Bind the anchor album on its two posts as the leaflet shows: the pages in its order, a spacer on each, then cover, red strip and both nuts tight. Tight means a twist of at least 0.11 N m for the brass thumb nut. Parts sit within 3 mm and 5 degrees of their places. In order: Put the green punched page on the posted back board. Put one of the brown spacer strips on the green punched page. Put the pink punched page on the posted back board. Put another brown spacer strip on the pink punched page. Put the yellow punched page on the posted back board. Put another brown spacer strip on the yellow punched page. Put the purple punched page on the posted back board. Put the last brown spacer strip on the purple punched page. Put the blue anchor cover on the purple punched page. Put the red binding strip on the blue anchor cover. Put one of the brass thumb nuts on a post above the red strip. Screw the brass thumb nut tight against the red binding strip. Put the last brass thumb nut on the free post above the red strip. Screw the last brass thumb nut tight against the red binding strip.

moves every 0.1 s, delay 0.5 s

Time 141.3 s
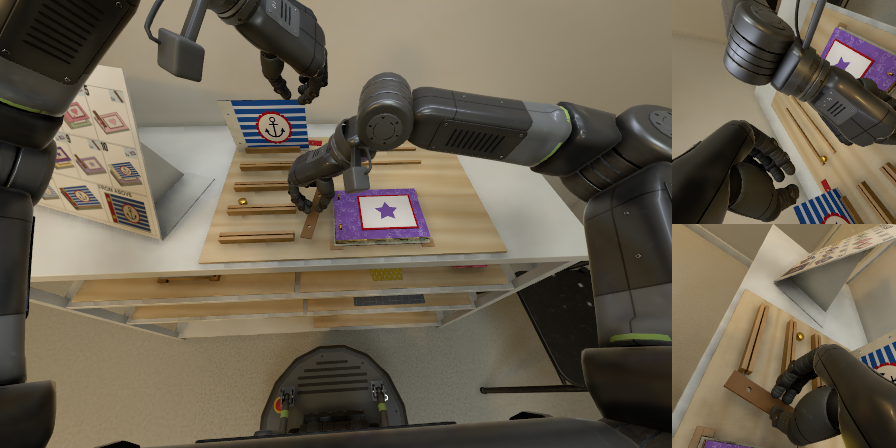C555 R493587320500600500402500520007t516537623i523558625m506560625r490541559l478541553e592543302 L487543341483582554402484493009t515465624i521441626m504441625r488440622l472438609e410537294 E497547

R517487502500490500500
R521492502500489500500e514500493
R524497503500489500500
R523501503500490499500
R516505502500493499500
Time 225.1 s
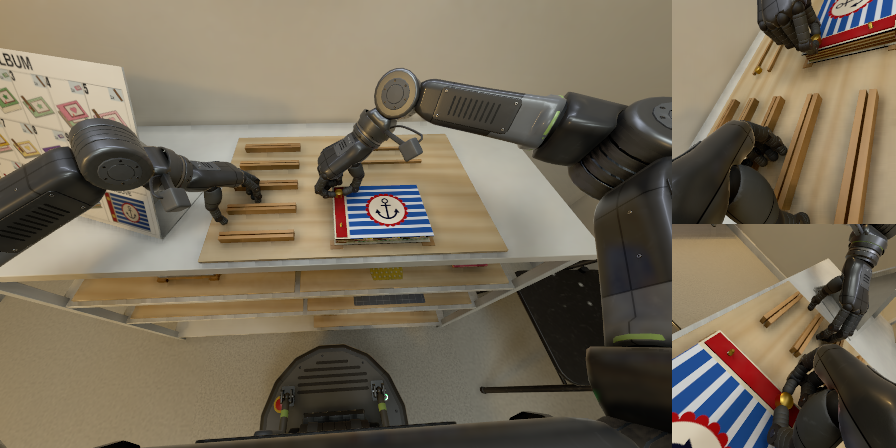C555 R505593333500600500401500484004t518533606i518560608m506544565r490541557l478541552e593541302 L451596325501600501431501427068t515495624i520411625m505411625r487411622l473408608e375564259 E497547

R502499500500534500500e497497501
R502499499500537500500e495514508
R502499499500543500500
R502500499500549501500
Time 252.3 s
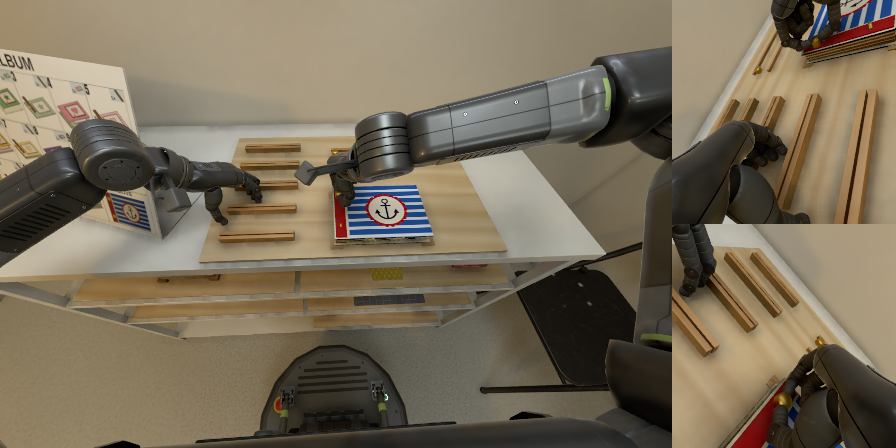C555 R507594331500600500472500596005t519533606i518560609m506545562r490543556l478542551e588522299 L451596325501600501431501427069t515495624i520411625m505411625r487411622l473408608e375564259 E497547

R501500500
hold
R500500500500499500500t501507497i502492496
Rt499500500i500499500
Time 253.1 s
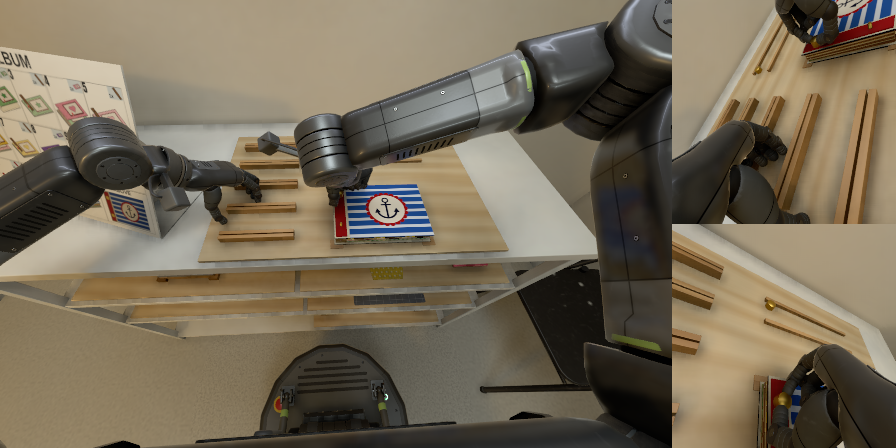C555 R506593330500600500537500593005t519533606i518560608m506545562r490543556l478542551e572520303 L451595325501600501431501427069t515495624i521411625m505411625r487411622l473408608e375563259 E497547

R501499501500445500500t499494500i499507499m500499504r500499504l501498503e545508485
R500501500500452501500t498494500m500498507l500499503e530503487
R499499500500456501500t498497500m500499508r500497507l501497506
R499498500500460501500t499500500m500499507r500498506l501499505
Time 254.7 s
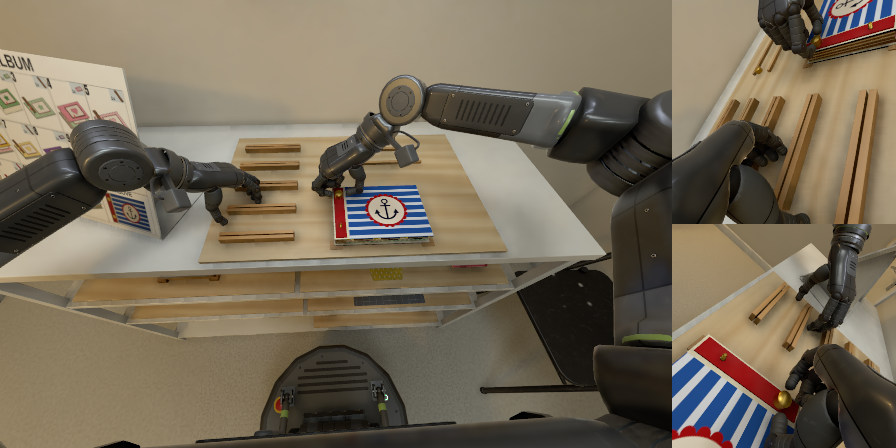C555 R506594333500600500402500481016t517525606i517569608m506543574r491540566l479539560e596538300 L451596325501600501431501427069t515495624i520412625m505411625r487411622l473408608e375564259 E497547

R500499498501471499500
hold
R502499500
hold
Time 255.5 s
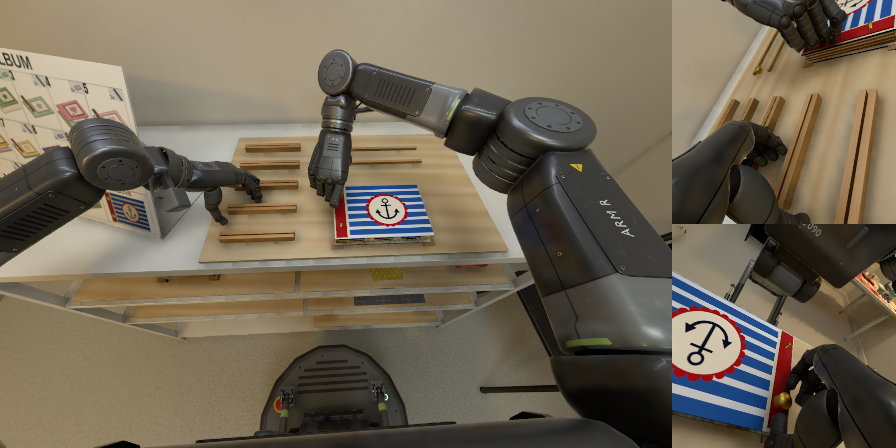C555 R504594332499600500480500402016t517525606i517569608m506543574r491540566l479539560e565545309 L451596324501600501431501427069t515495624i521411625m505411625r487411622l473408608e375563259 E497547

Rt500502500i500496500
hold
Rt500502500i500498500
Rt500499499i500498499
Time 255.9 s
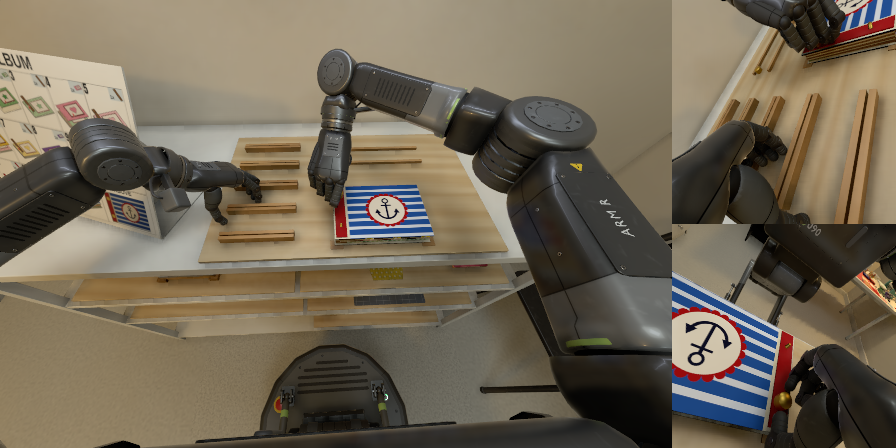C555 R504593332500600500480500402010t517529606i518565608m506543574r491540566l479539560e565545309 L451596324501600501431501427069t515495624i521411625m505411625r487411622l473408608e375563259 E497547

Rt501505497i502493496m500500498r499501498l500500498
Rt501510495i502489494m500500497r500500497
Rt501512495i502488494m500500497l501500497
Rt501512494i502487493m500500497r500500497
R501499500500502500500t502514494i503485493m500500497r500500497l501501497
R501499500500517500500t502514493i503485492m500500497e514497498
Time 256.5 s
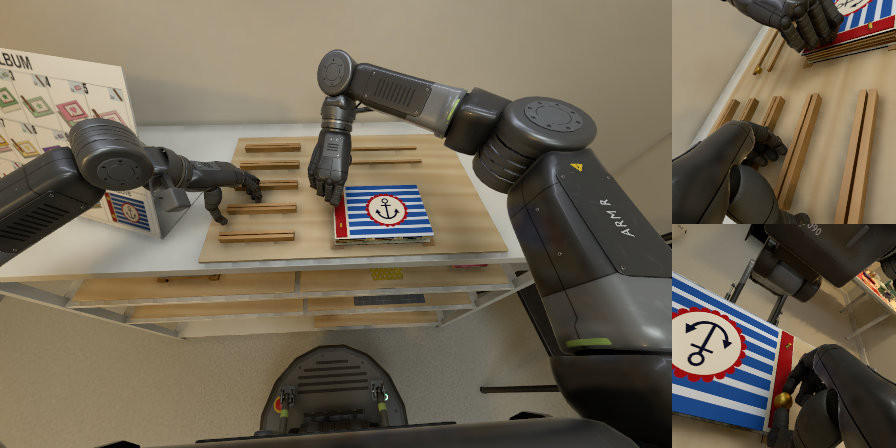C555 R504594332500600500480500402007t517530606i518561608m506543574r491540566l479539560e565545309 L451596324501600501431501427069t515495624i521411625m505411625r487411622l473408608e375563259 E497547

R501499501500536500500t502514493m500500497r500500497l500500498
R502500501500548500500m500500497l500500498e545498492
R502500501500551501500
R502500501501553501500m500500497r500501498l500501498e548493486
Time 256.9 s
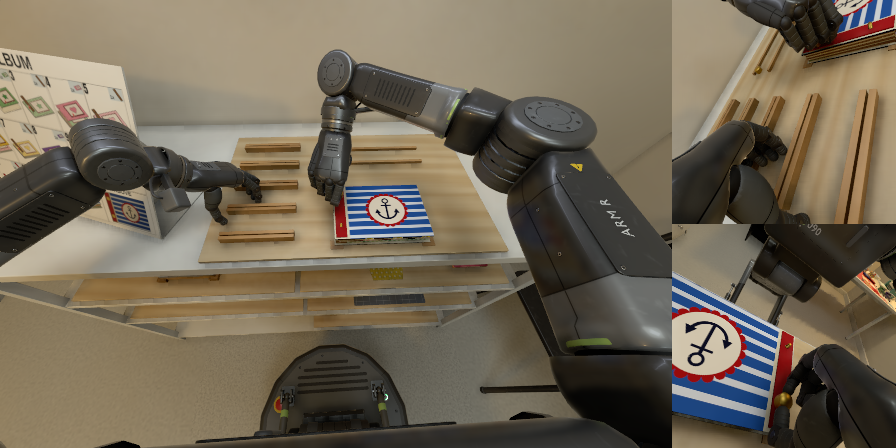C555 R504594332500600500480500402005t517532606i518560607m506543570r490540562l479539557e565545309 L451596325501600501431501427069t515495624i521411625m505411625r487411622l473408608e375563259 E497547

R502500501501551501500
R502500500500535501500
R501500500500516501500m500501498r499501498l500501499
R501500500t503514492i502484491l500501499
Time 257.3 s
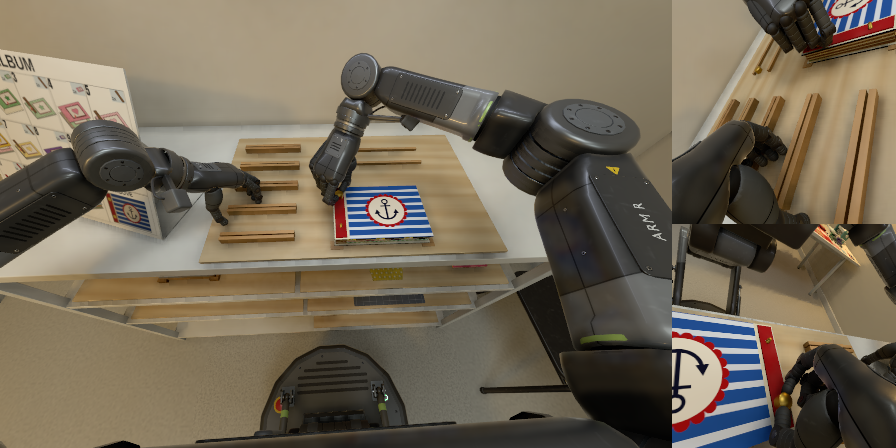C555 R504594333500600500435500424004t516533606i519560608m506543566r490540559l479540554e576544308 L451596325501600501431501427069t515495624i521411625m505411625r487411622l473408608e375564259 E497547

hold
Rt503514493m500501500r500502499
R501500500500507500500e503494498
R502501500500525500500t503515493
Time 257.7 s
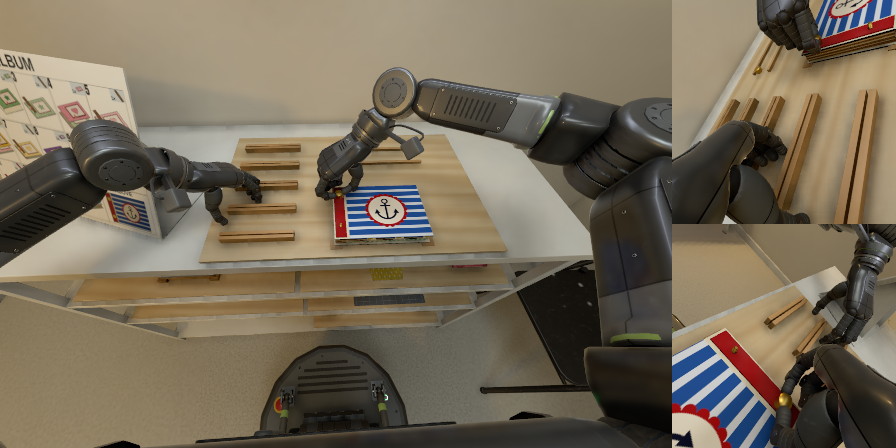C555 R505594333500600500404500472003t516533606i520559608m506543564r491541558l479541552e592541302 L451596325501600501431501427069t515495624i520411625m505411625r487411622l473408608e375564259 E497547

R502501500500540500500e518473486
R502501500500542500500e511463486
R502501500500537500500
R502502500500531500500i503484491e497464490
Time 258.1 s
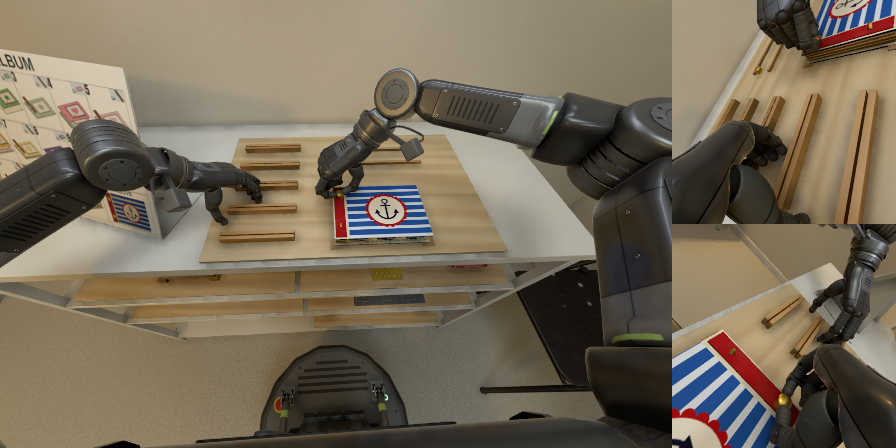C555 R505594333500600500404500474002t517534605i518558608m506545563r490543556l478542551e593541302 L451596325501600501431501427069t515495624i521411625m505411625r487411622l473408608e375564259 E497547

R503504500500519500500
Rt503511495i503486492
R502504499 L500504499
R502504499t503512494
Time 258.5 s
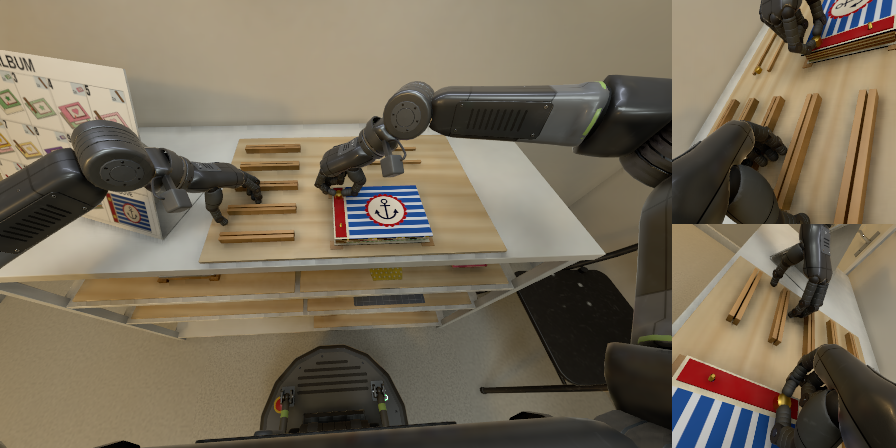C555 R506593333500600500403500523002t516535605i518558608m506545563r490543556l478542551e598532298 L451596325501600501432501427069t515495624i520411625m505411625r487411622l473408608e375564259 E497547

Ri503485491
Rt502508496i502489493m500500501r500499501l500500501
Rt502499499i501499497m500499505r500498503l501499504
Rt501491502i499509500m500498508r500496507l501498507
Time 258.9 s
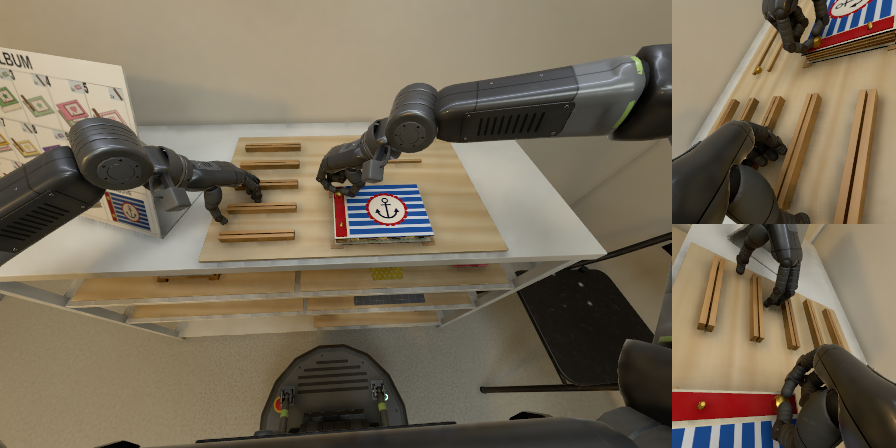C555 R506592333499600501411499545000t516537604i519557608m506545563r490543556l478542551e597521295 L451596325501600501431501427069t515495624i521411625m505411625r487411622l473408608e375564259 E497547

Rt501488503i499511501m500499506r500498506l500499504
Rt501487504i498512502
Rt500487504i499506500m500500504r500500502l500500502
Rt501487504i500501500m500500504r500500502l500500502
Rt501487504i500499500r500500502
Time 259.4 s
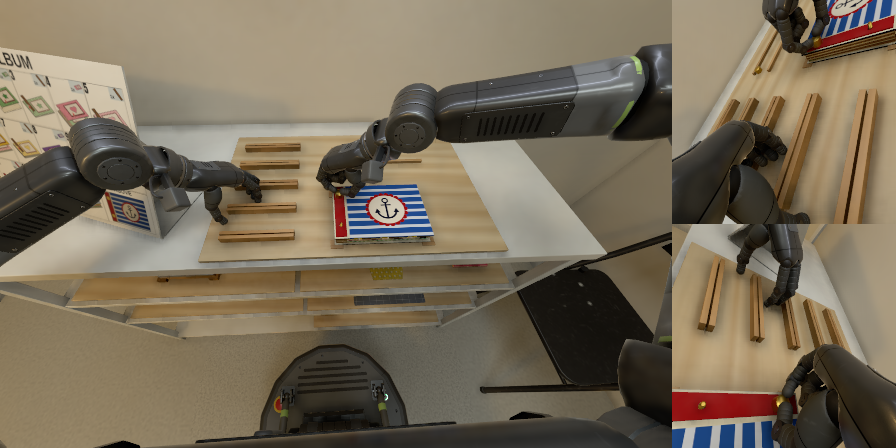C555 R506593333500600500410499545000t517536603i519559606m506544567r490541559l479540555e597521295 L451596325501600501431501427069t515495624i521411625m505411625r487411622l473408608e375563259 E497547

R503503498500489500500t501487504r500500502l500499501e507519504
R500501499500475500500t500496502r500500502e510544509
R499500500500466500500t499504499e506557512
R500500499500459500500t499507499e495557513
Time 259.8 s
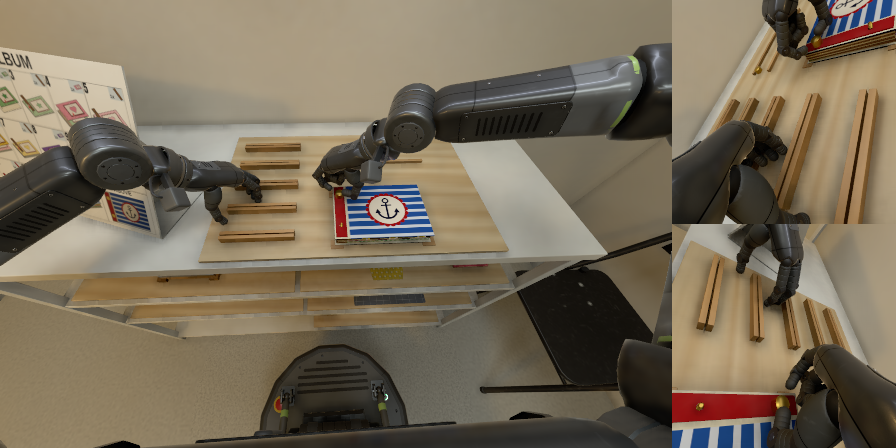C555 R506593333500600501410500545011t517531604i517570608m506543572r490540563l479540558e597521295 L451596325501600501431501427069t515495624i521411625m505411625r487411622l473408608e375563259 E497547

R500499499500451500500
R499499498500446500500
R498499498500444500500
R499499498500445500500e452506517
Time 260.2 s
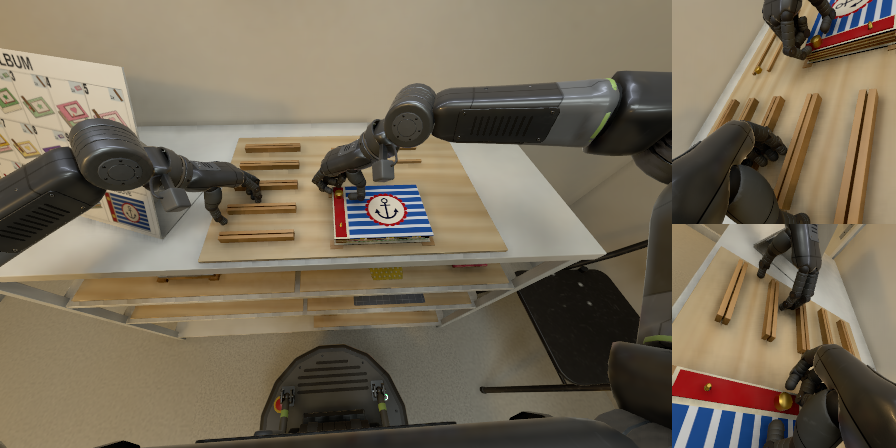C555 R506594333500600500403500524022t518519608i517569608m506543574r490540566l478539559e598529297 L451596325501600501431501427069t515495624i521411625m505411625r487411622l473408608e375564259 E497547

R499499498500446500500e449496515
R499498499500460500500
R500499499500481499500
hold
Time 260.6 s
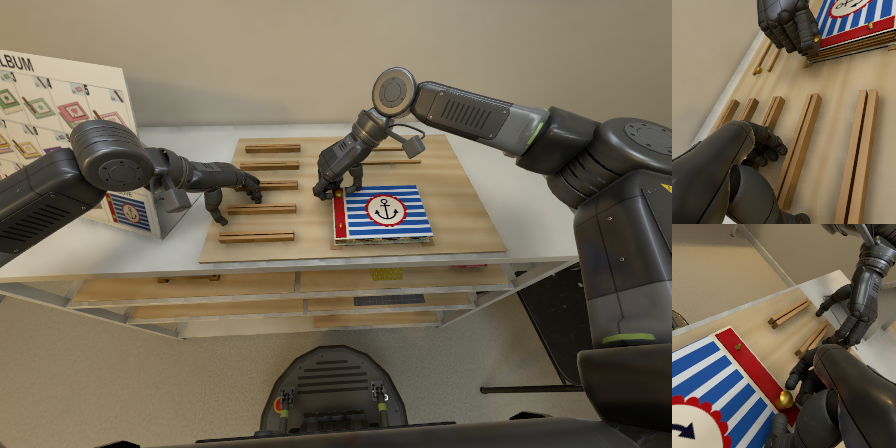C555 R505594333500600501410500457016t517525607i517569608m506543574r490540566l478539559e592547303 L451596325501600501431501427069t515496624i521411625m505411625r487411622l473408608e375564259 E497547

hold
hold
R500499500t500501500i500497500
R499500500t501502500i501495500
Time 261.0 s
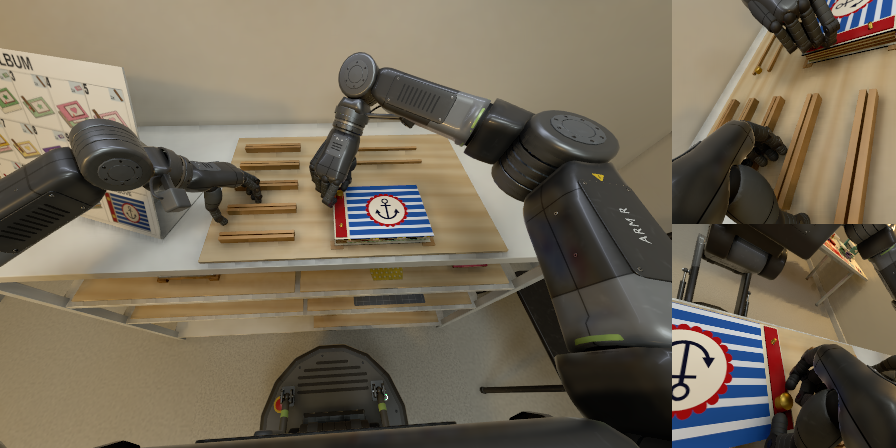C555 R504594332499600499453499412016t517525607i517569608m506543574r490540566l478539559e574548308 L451596325501600501431501427069t515495624i521411625m505411625r487411622l473408608e375564259 E497547

Ri501495500
Rt501503500i501495500
Rt500503500i500495500
Rt499503500i500495500
Rt500503500i500499500
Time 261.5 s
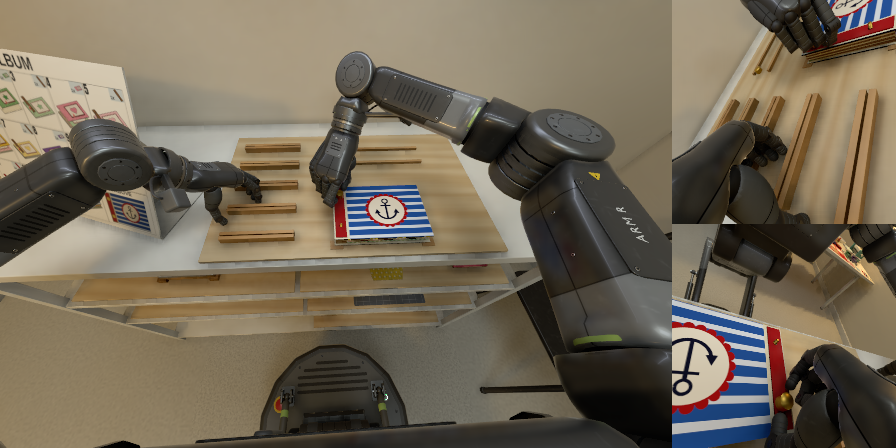C555 R504594332499600500454500411015t517525607i517568608m506543574r490540566l478539559e573548309 L451596325501600501431501427069t515495624i521411625m505411625r487411622l473408608e375564259 E497547

Rt500503499
Rt500504499
Rt500503498i501494498
Rt501510494i502487493m500500497r500500497l501501498
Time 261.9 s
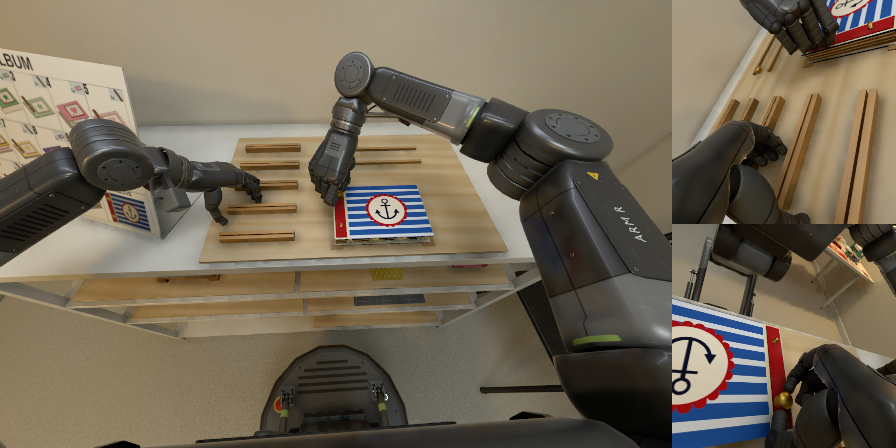C555 R504594332500600500454500411009t518529607i518562608m506543574r490540566l478539559e572548309 L451596325501600501431501427069t515495624i521411625m505411625r487411622l473408608e375564259 E497547

Rt502517490i504481488
Rt503520489i505480487m500500497r500500497l501501497
R501499500500501500500i504480487m500500497r500500497
R501499500500510500500t503520489m500500497r500500497l500500498
R501500500500521500500t503520488m500500497r500500497l500500498e520498496
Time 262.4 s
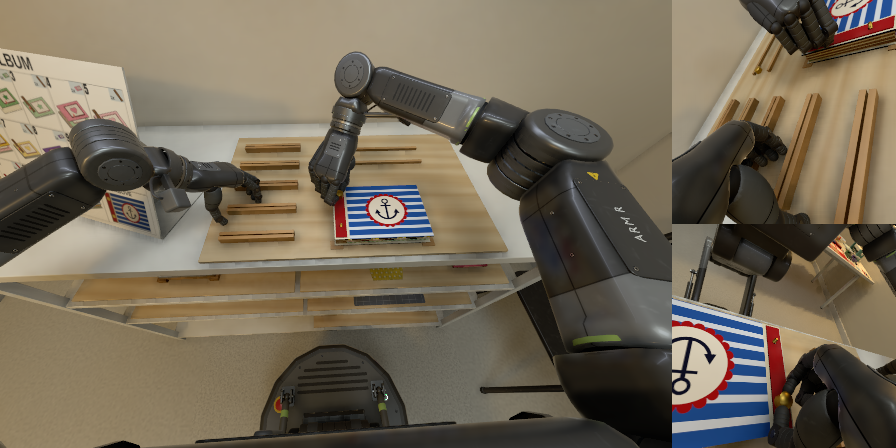C555 R504594332500600500454500411004t517533606i518560608m506544574r490540566l478539559e572548309 L451596325501600501431501427069t515495624i521411625m505411625r487411622l473408608e375564259 E497547

R502500500500527500500i504480486m500500497r500500497l500500498
R502500500500527500500
R502500500500527501500m500500497r500501497l500501498
R501500500500525501500
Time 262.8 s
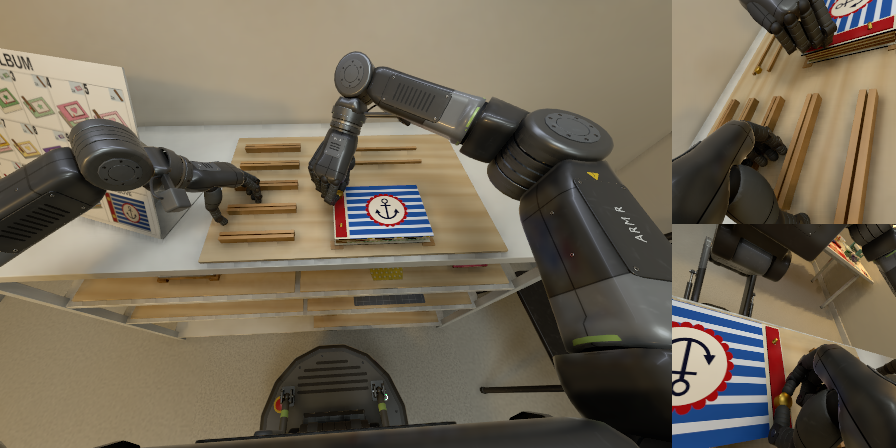C555 R504594333500600500453500412003t518533606i519558608m507544570r490540562l479540556e572548309 L451596325501600501431501427069t515495624i521411625m505411625r487411622l473408608e375564259 E497547

R501500500500517501500m500500497l500501498
R501500500500507500500
Rm500501498r499501499l500501498
hold
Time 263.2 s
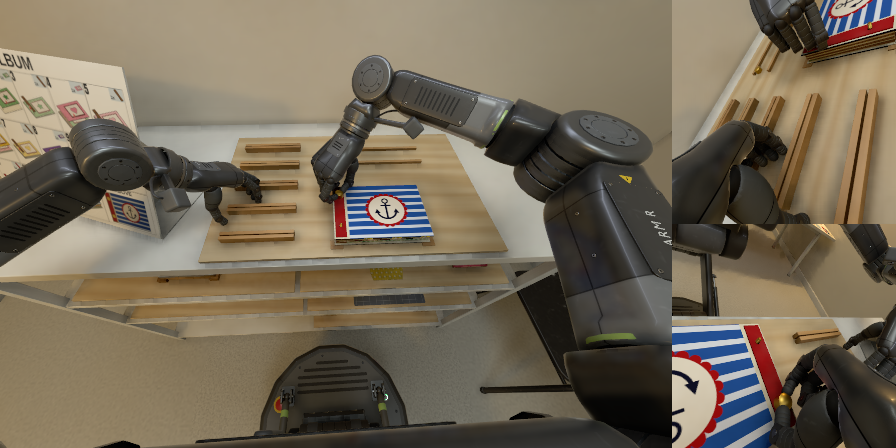C555 R504594333500600500425500434003t517534606i519558608m507544567r490540559l479540554e581547307 L451596325501600501431501427069t515495624i521411625m505411625r487411622l473408608e375564259 E497547

hold
R501500500500515500500r500502499e512493495
R501500500500529500500
R502500500501537500500
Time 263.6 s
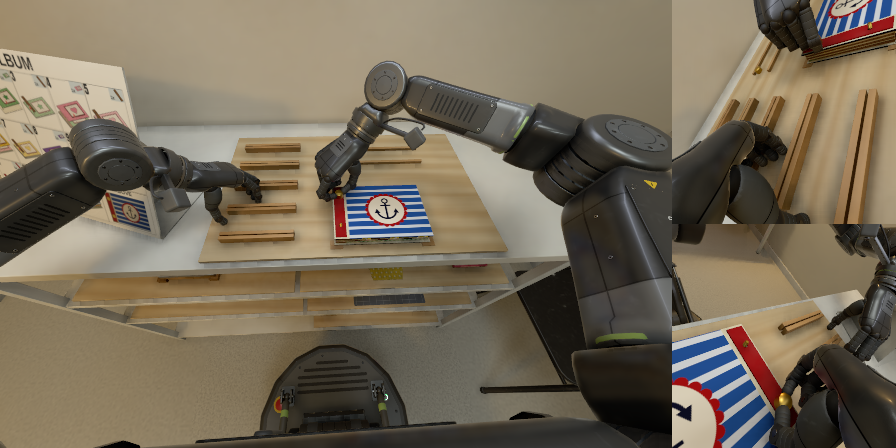C555 R505594333500600500413500450003t517533606i518559608m507544564r490541557l479541552e588547305 L451596325501600501431501427069t515495624i521411625m505411625r487411622l473408608e375564259 E497547

R502500499500535500500
R501499499500523501500e513488492
hold
hold
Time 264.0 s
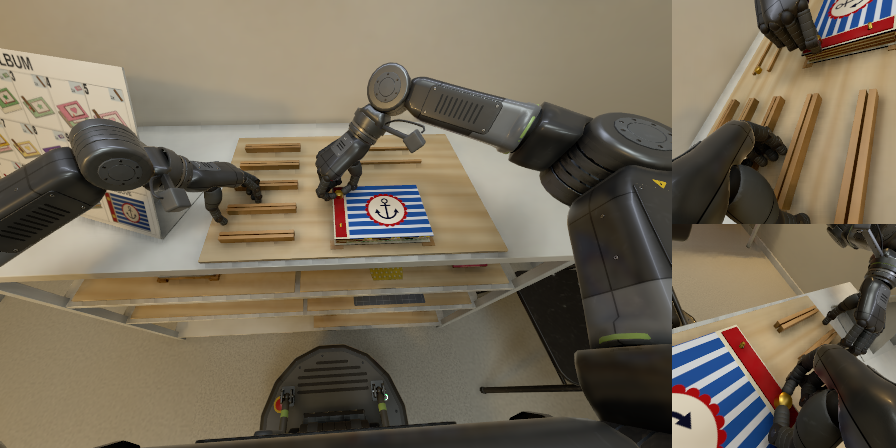C555 R505594333500600500408500462004t518533606i518559608m507545563r490543556l478542551e589547304 L451596325501600501431501427069t515495624i521411625m505411625r487411622l473408608e375564259 E497547

hold
R501500499500515500500
R501500500500530499500
R501500500500537499500
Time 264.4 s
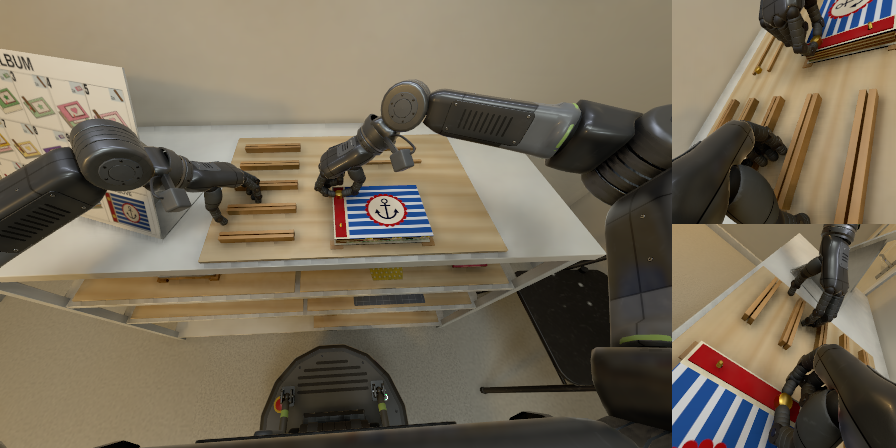C555 R505594333500600500400500500003t517534606i518559608m507545563r490543555l478542550e597542300 L451596325501600501431501427069t515495624i521411625m505411625r487411622l473408608e375564259 E497547

R501500500500535500500
R501499500500523501500e499481496
hold
hold
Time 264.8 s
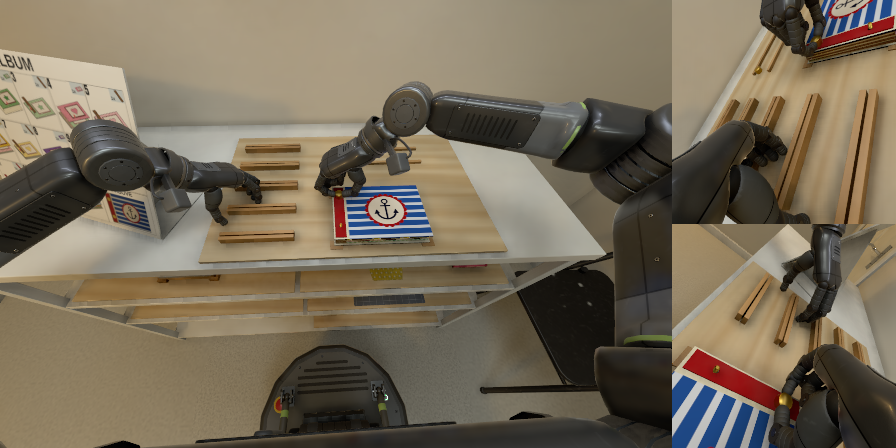C555 R506594333500600500401499513003t517534606i518559609m507545563r490543555l478542550e598540299 L451596325501600501431501427069t515496624i521411625m505411625r487411622l473408608e375564259 E497547

R500500500500500499500
hold
hold
R501500499500515499500
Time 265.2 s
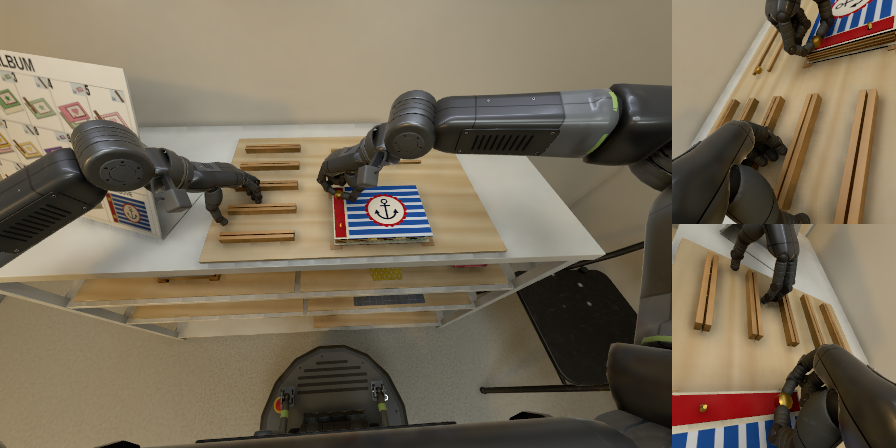C555 R506594333499600500413499550004t518533606i518559609m507545563r490543555l478542550e600532297 L451596325501600501431501427069t515495624i521411625m505411625r487411622l473408608e375564259 E497547

R501500499500530499500
R501500499500537500500
R501500499500535500500
R501500500500523500500
R501500500
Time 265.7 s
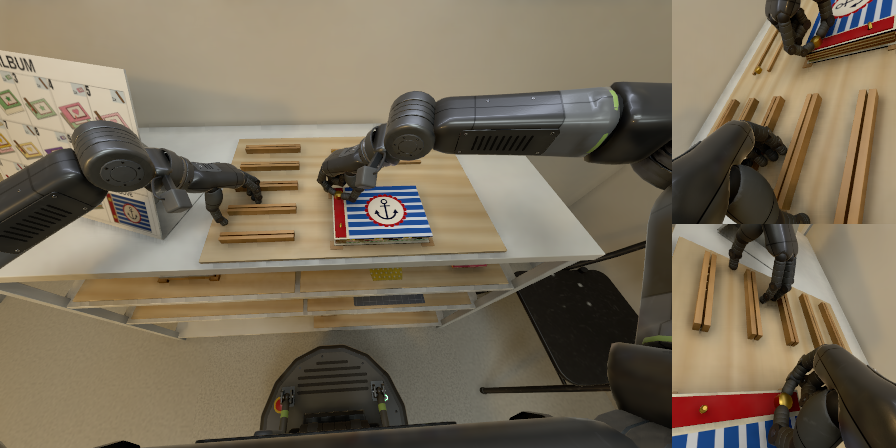C555 R506594333499600501414499550004t518533606i518559609m507545563r490543555l478542550e600531297 L451596325501600501431501427069t515495624i521411625m505411625r487411622l473408608e375564259 E497547

R501500500500502500500
hold
hold
R501501500499513500500
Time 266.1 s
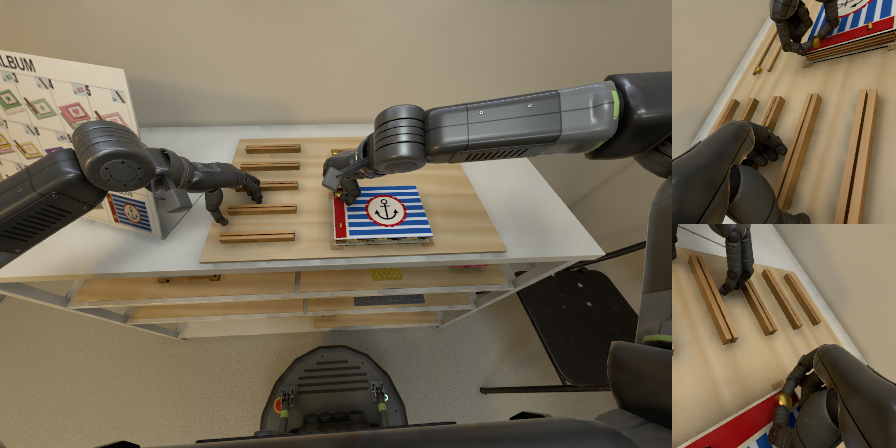C555 R507594332500600501444499583004t517533607i518559609m507545563r490543555l478542550e596527298 L451596325501600501431501427069t515495624i521411625m505411625r487411622l473408608e375564259 E497547

R501501500499526500500
R502501500500532499500e474491509
R502501500500531499500
R502501500500520499500
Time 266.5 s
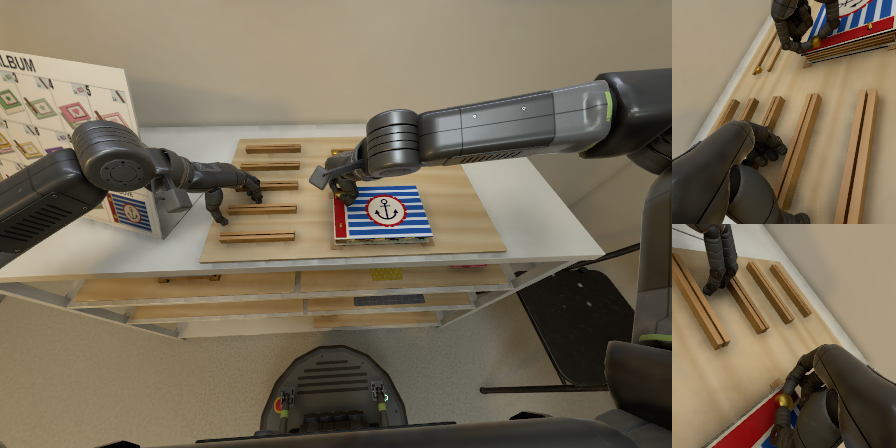C555 R507594332500600501450499587004t516533607i518559609m507545563r490543555l478542550e594527298 L451596325501600501431501427069t515495624i521411625m505411625r487411622l473408608e375564259 E497547

R501500500499509500500
hold
hold
R501500499500512500500
